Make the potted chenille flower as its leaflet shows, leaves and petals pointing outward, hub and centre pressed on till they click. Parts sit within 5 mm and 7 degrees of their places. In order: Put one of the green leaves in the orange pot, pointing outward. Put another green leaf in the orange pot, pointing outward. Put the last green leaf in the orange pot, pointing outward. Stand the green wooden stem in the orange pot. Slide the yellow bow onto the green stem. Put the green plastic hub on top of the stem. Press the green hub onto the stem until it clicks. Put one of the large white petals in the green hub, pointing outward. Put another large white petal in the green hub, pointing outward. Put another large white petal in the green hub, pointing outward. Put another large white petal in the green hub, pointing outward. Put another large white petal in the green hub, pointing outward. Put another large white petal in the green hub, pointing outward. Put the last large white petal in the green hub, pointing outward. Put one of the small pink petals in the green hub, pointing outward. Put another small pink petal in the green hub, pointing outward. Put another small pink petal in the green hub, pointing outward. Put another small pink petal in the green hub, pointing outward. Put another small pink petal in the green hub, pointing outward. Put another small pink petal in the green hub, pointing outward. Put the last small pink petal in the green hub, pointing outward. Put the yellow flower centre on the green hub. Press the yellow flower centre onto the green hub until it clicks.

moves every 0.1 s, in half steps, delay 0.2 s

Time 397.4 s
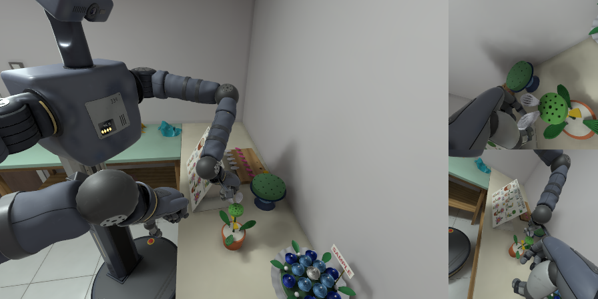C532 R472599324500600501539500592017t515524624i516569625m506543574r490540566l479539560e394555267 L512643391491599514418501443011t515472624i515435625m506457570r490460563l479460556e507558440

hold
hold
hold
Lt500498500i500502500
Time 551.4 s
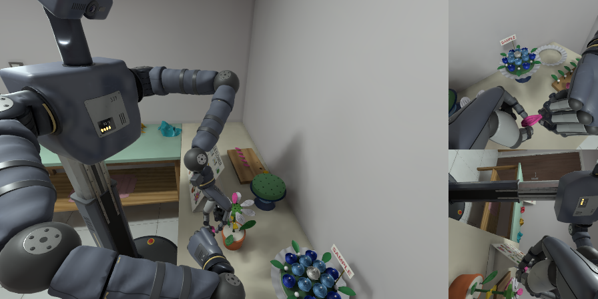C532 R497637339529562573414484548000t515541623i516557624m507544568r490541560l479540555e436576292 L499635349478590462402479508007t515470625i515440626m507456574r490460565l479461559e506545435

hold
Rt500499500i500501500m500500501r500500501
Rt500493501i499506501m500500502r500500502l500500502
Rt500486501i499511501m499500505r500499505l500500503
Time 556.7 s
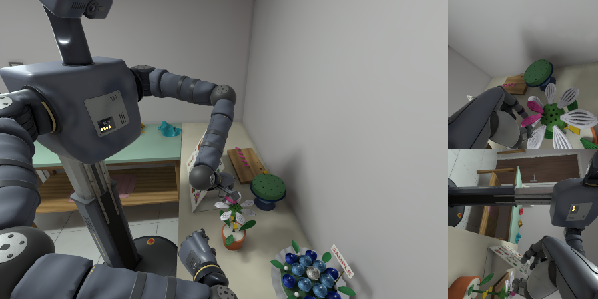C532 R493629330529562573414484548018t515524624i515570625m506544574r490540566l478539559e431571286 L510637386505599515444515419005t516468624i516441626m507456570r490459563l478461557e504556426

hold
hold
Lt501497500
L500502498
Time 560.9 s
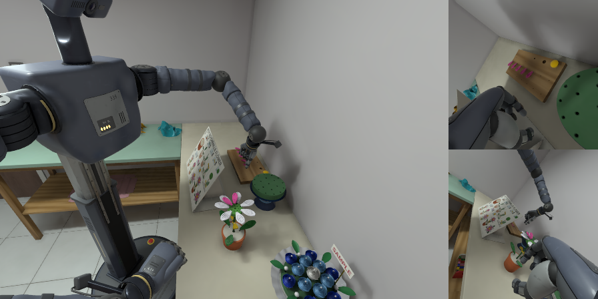C532 R471637323516591539535458583018t515524624i515570625m506544574r490540566l478539559e394562268 L538647454480597486491484402013t515473625i515434626m506457574r491460566l479461559e500556489

L503532604501486494500
L501532604503484492500
L497532603505480489500e473506535
L492532601509476485500e479506528
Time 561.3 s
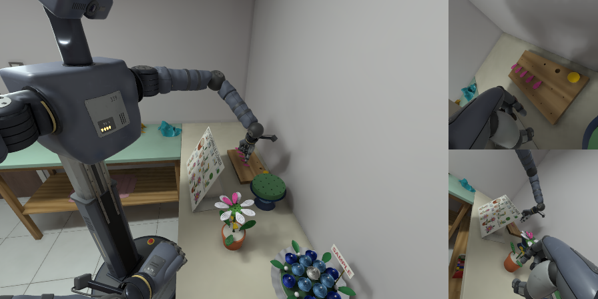C532 R472637323516591539535458583018t515524624i515570625m506544574r490540566l478539559e393562268 L539653474484597485498484401013t515473625i515434626m506457574r491460566l479461559e494558499

L488532600514472480500e475512529
L484534596519476474500e473520529
L485534590529486465500e474524525
L489538569531496467500e483530512
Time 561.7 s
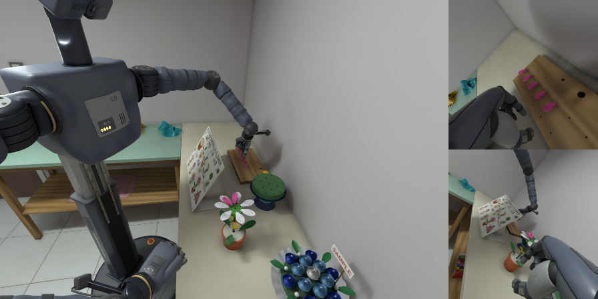C532 R471637323516591539535458583018t515524624i515570625m506544574r490540566l478539559e393562268 L538662500497599489516490402013t515473625i515434626m506457574r491460566l479461559e488560506

L496544541522502478500
L504540516511504487500
L505522506
hold
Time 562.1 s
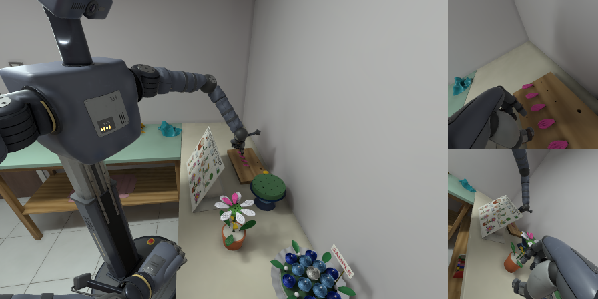C532 R471637323517591539535458584018t515524624i515570625m506544574r490540566l478539559e394562268 L537670516519598508521504402012t515473625i515434626m506457574r491460566l479461559e484566509

hold
hold
hold
R500500500 L506520501502500502500t500501500i500498500
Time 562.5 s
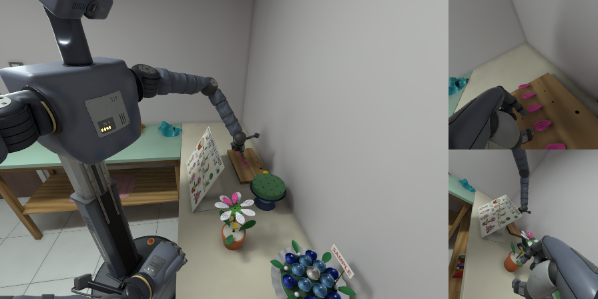C532 R472637323516591539535458583018t515524624i515570625m506544574r490540566l478539559e393562268 L538673516522597510520505402012t515473625i515434626m506457574r491460566l479461559e485568508

L512542503502498504500t500502500i500497500
L514550503
L510544503
L506536503
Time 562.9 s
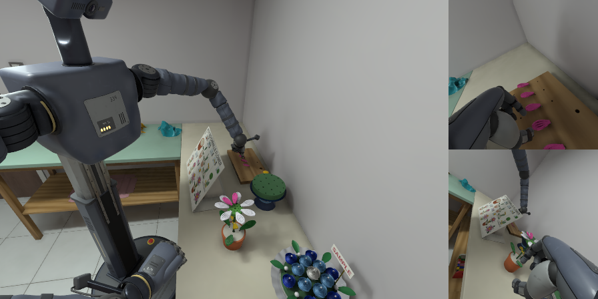C532 R471637323516591539535458583018t515524624i515570625m506544574r490540566l478539559e393562268 L539678517520597511520507402014t515474625i515433626m506457574r491460566l479461559e487571504

L504526504
L502512502
hold
hold
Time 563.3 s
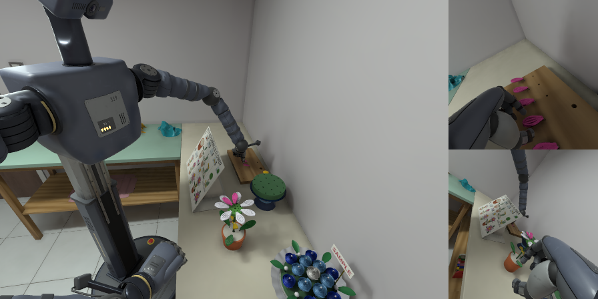C532 R471637323516591539535458583018t515524624i515570625m506544574r490540566l478539559e393562268 L541686518520597511521507402016t515475625i515431626m506457574r491460566l479461559e489578499

Lt500494500i500506500
Lt500493500i500507500
Li500508499
Lt500494499i501508499
Lt500498499i500504499
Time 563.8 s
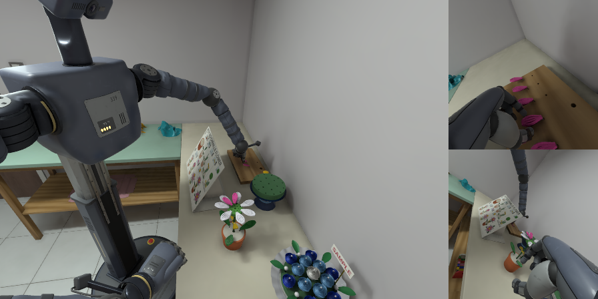C532 R471637323516591539535458583018t515524624i515570625m506544574r490540566l478539559e393562268 L541686518520597511520507402010t515471625i515435626m506457574r491460566l479461559e489578498

Lt500496499i500504499m500500499r499500499l500500499
Lm500500498r499499498l500500498
Lm500500497
Lr500499498
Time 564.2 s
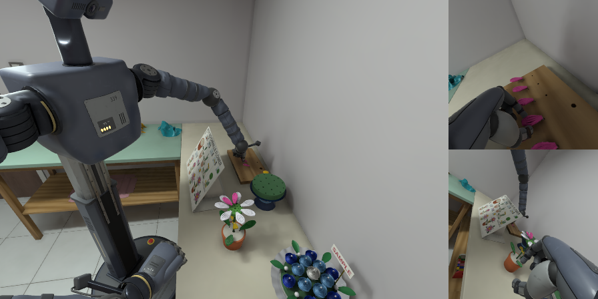C532 R471637323516591539535458583018t515524624i515570625m506544574r490540566l478539559e393562268 L541686518520597511520507402006t515469625i515439626m506457574r491460566l479461559e489578498

hold
hold
L500492500
L500484500
L500478500
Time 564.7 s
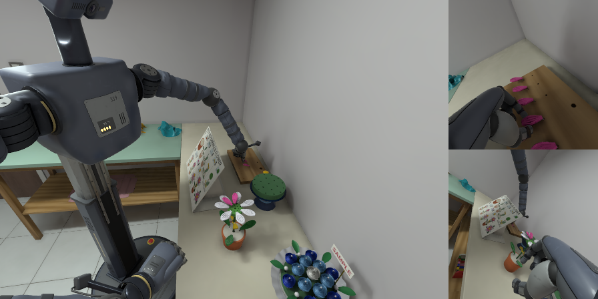C532 R471637323516591539535458583018t515524624i515570625m506544574r490540566l478539559e393562268 L541686518520597511520507402006t515469625i515439626m506457571r490459563l479461557e489578498

L502476496502502502500
L507474485505508508500
L515470472507514513500e519486486
L527460453514524521500
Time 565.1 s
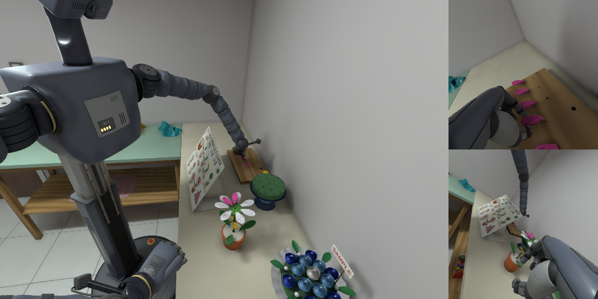C532 R471637323516591539535458583018t515524624i515570625m506544574r490540566l478539559e393562268 L541682518520597511520507402005t515468625i515439626m506457571r490459563l479461557e488575501

L534448438519534526500
L535440430521540526500e520486476
L535436428521544524500
L531438428516548520500
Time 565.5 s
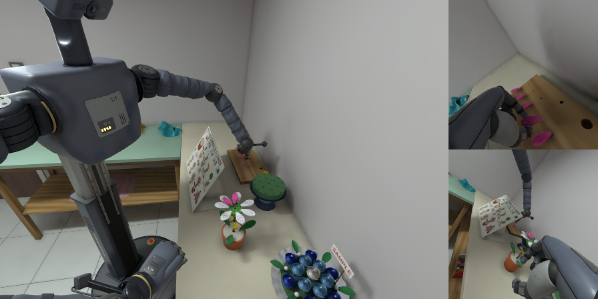C532 R471637323516591539535458583018t515524624i515570625m506544574r490540566l478539559e393562268 L546673508508598518500518402005t515468625i515439626m506457571r490459563l479461557e493572496

L529438433512550517500
L524438437505554514500
L520440442497556514500
L513444448488556515500
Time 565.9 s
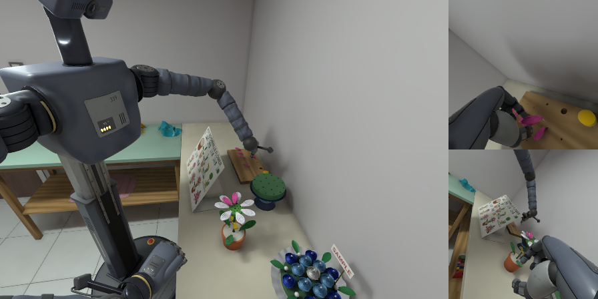C532 R471637323516591539535458583018t515524624i515570625m506544574r490540566l478539559e393562268 L553659493501596529463528411005t515468625i515440626m506457571r490459563l479461557e496566494

L505450453482556516500e469456551
L499454452484558516500e470462545
L497458448488560517500
L492460444494560517500
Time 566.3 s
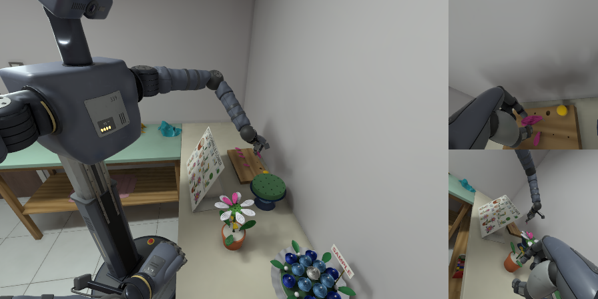C532 R471637323516591539535458583018t515524624i515570625m506544574r490540566l478539559e394562268 L556647481501598522427516434005t515468625i515440626m506457571r490459563l479461557e492557502

L488462443500560516500
L484466439503560514500
L483468437505562512500
L480470438509562509500
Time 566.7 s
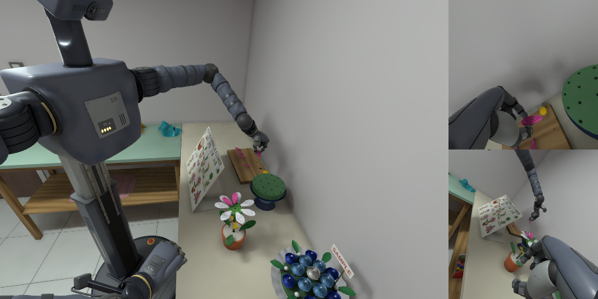C532 R471637323516591539535458583018t515524624i515570625m506544574r490540566l478539559e393562268 L554638469498598518404503473005t515468625i515440626m506457571r490459563l479461557e486552509

L478470438511560505500
L476472438510560503500t501497499i500502499m500500499l500499499
L474474440510562503500
L470478445508562503500
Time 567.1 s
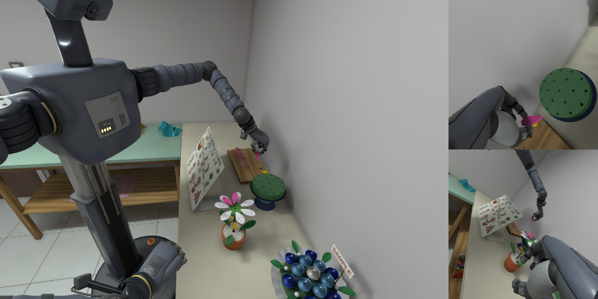C532 R471637323516591539535458583018t515524624i515570625m506544574r490540566l478539559e393562268 L550631455501597525402496519005t515468625i515440626m506457571r490459563l479461557e485550510

L468480447506562503500
L469482449506564503500
L469484449504564504500
L467484451505562506500e505484493
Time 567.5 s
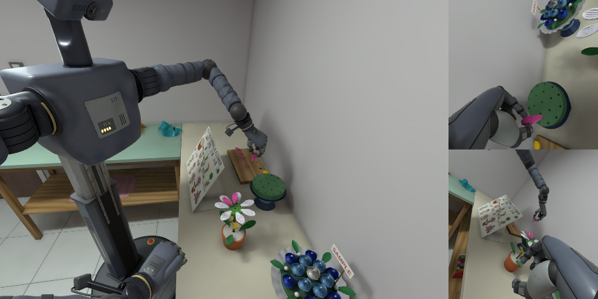C532 R471637323516591539535458583018t515524624i515570625m506544574r490540566l478539559e393562268 L544626443512595528421492561005t515468624i515439625m506457570r490459563l478460556e484548511

L465486453505562506500
L465490455505564506500e507496493
L465492457507564507500
L466492459507562507500
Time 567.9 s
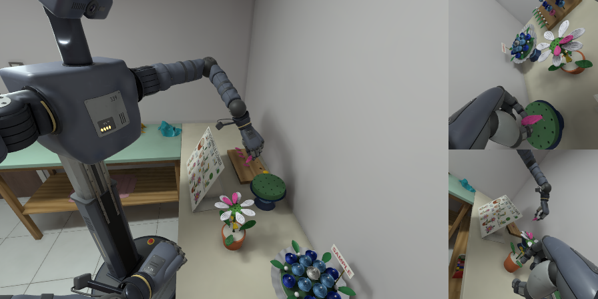C532 R471637323517591539535458583018t515524624i515570625m506544574r490540566l478539559e393562268 L537622432521595524458487590005t516468624i515439625m506457570r490459563l478460556e485545510

L466492461507562507500
L464494462509564507500
L462496462509564507500
L462496464509562507500
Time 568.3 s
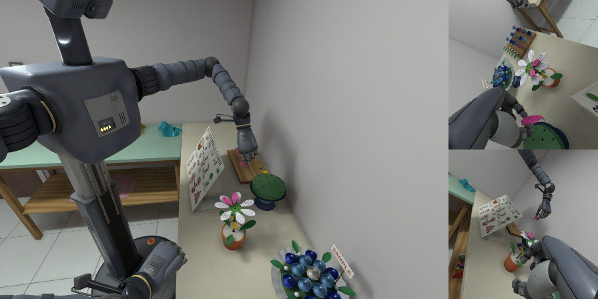C532 R471637323516591539535458583018t515524624i515570625m506544574r490540566l478539559e394562268 L531621424526595518498482598004t516467624i515439625m506457570r490459563l478460556e489544506

L464496463509562505500e530494455
L468498463509564505500e531494449
L470500463509564505500e532498442
L472500463509562505500
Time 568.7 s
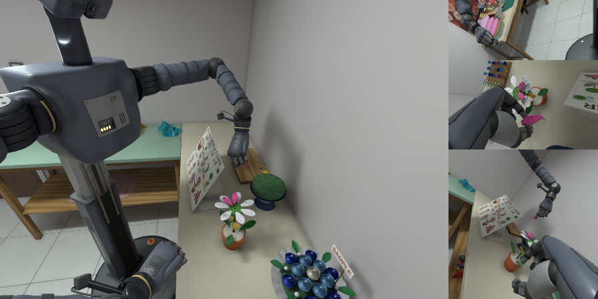C532 R471637323516591539535458583018t515524624i515570625m506544574r490540566l478539559e394562268 L522620414529595511549476584004t516467624i515439625m506457570r490459563l478460556e495544497

L474502462509562505500
L476502462507562507500
L478504462507562507500e526504425
L480504462509562507500e524502419
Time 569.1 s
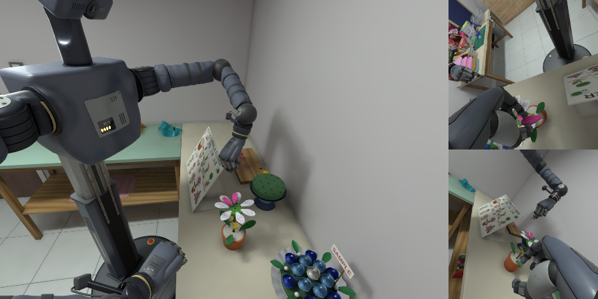C532 R471637323516591539535458583018t515524624i515570625m506544574r490540566l478539559e393562268 L515620406529596503583474550004t516467624i515439625m506457570r490459563l478460556e502544484

L482504460509562507500e520504418
L484504457509562509500e515506414
L486504457511562509500e511506408
L488506459513562509500e505510409
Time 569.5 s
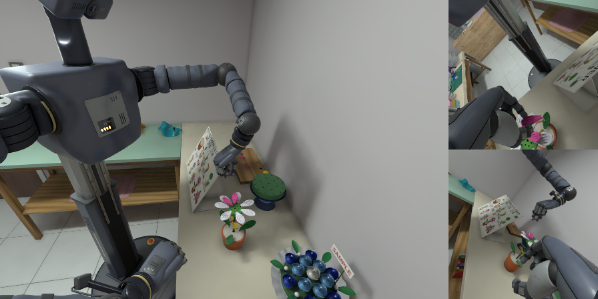C532 R471637323516591539535458583018t515524624i515570625m506544574r490540566l478539559e393562268 L511621398523597497597477510004t516467624i515439625m506457570r490459563l478460556e507545468

L488508459513562509500e500514401
L490508457513560507500e494510400
L491510455515560507500e486508399
L491510455519560506500
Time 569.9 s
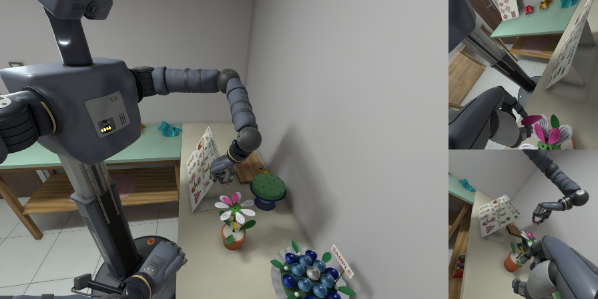C532 R471637323516591539535458583018t515524624i515570625m506544574r490540566l478539559e393562268 L508622389515599496592485463004t516467624i515439625m506457570r490459563l478460556e508547447

L491510455519560504500
L493510454518558502500
L496514458518554500500
L497526474512534499500e475532448
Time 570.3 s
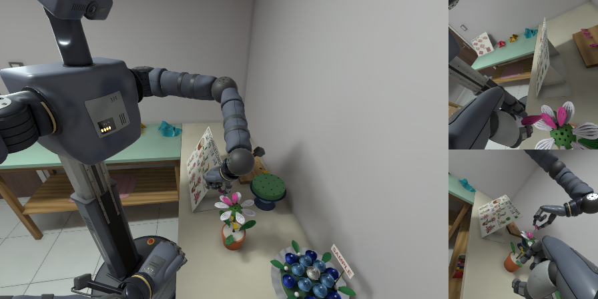C532 R471637323516591539535458583018t515524624i515570625m506544574r490540566l478539559e393562268 L505624378509600504562498421004t516467624i515439625m506457570r490459563l478460556e504550425

L497536490506514499500e488546479
L500526500
hold
hold
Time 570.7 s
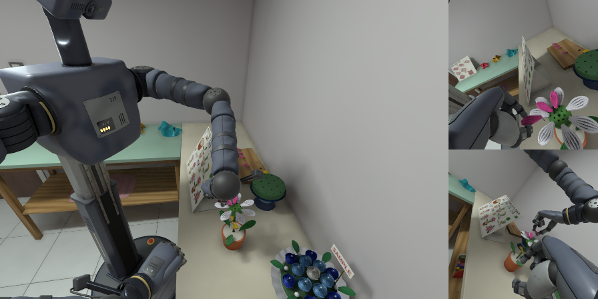C532 R471637323517591539535458583018t515524624i515570625m506544574r490540566l478539559e393562268 L505628372510599511539506408004t516467624i515439625m506457570r490459563l478460556e498557413

L498500500
hold
hold
L511508511
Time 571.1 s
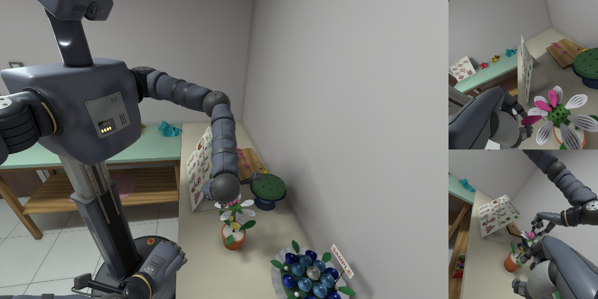C532 R472637323516591539535458583018t515524624i515570625m506544574r490540566l478539559e393562268 L505631372510599511538507408004t516467624i515439625m506457570r490459563l478460556e498558413

L522516522500498500500
L520518520
L511516513500498500500
L505514506
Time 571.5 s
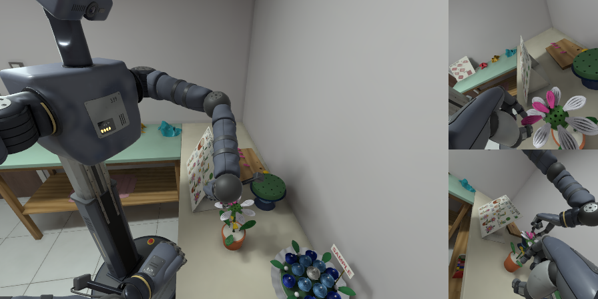C532 R471637323516591539535458583018t515524624i515570625m506544574r490540566l478539559e393562268 L507632374510599512539507408004t516467624i515439625m506457570r490459563l478460556e499559415

L502512502
L500510500
L500510500
L500512500
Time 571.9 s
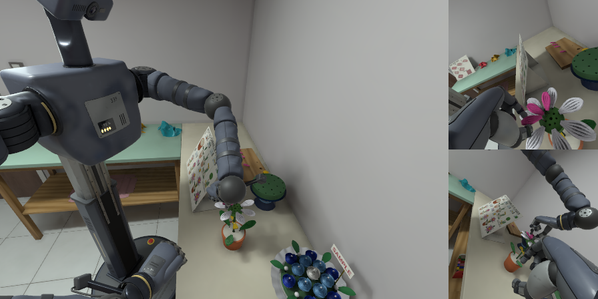C532 R471637323516591539535458583018t515524624i515570625m506544574r490540566l478539559e393562268 L509636376510599512540507409004t516467624i515439625m506457570r490459563l478460556e499561416

L500510502
L500506500
L500502500
hold
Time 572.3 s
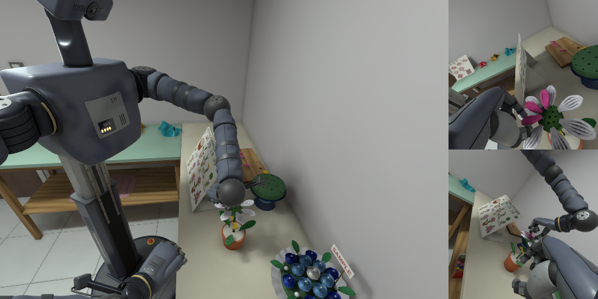C532 R471637323516591539535458583018t515524624i515570625m506544574r490540566l478539559e393562268 L509638376510599512540507409004t516467624i515439625m506457570r490459563l478460556e498562415

hold
L500504500
L500508500
hold
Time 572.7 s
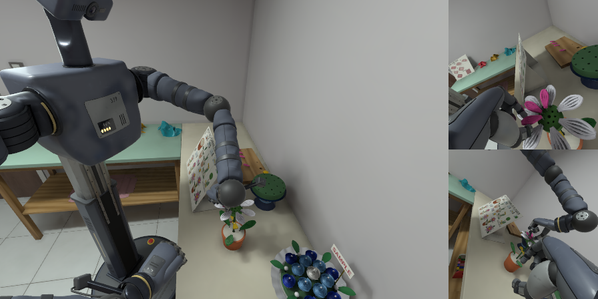C532 R471637323516591539535458583018t515524624i515570625m506544574r490540566l478539559e393562268 L509638376510599512540507409004t516467624i515439625m506457570r490459563l478460556e498563415

L498502500
hold
hold
Lt499498500
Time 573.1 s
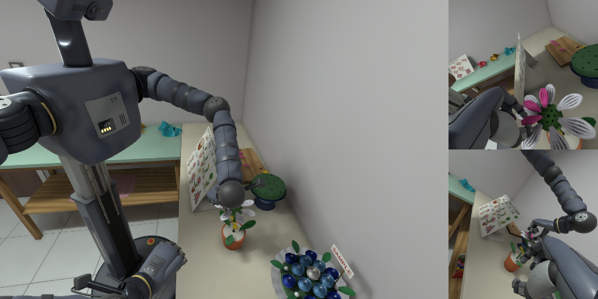C532 R471637323516591539535458583018t515524624i515570625m506544574r490540566l478539559e393562268 L509639376510599512540507409004t516467624i515439625m506457570r490459563l478460556e498563415

Lt500499500i500501500
Lt500501500i500499500
Lt501502500i500498500
Lt501504500i500496500
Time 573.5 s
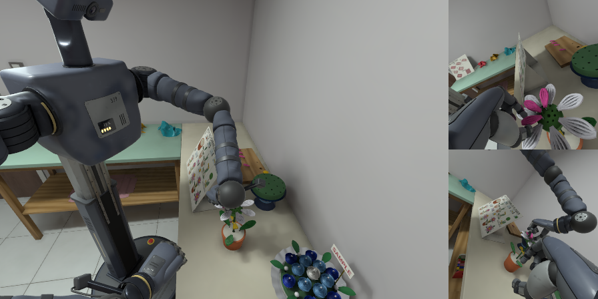C532 R471637323516591539535458583018t515524624i515570625m506544574r490540566l478539559e393562268 L509639376510599512540507409005t515468625i515439625m506457570r490459563l478460556e498563415

Lt500503500
Lm500500501r500500501l500500501
Li499498500m500500502r500500502
L500498500l500501502
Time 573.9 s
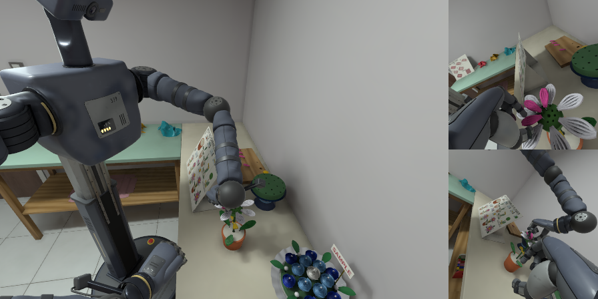C532 R471637323516591539535458583018t515524624i515570625m506544574r490540566l478539559e393562268 L509639376510599512540507409010t516471625i516436625m506457570r490459563l478460556e498563415

L500486500m500500502l501501502
L498472500m500500502r500501501
L496468504496498498500r500501501
L497470510492494497500
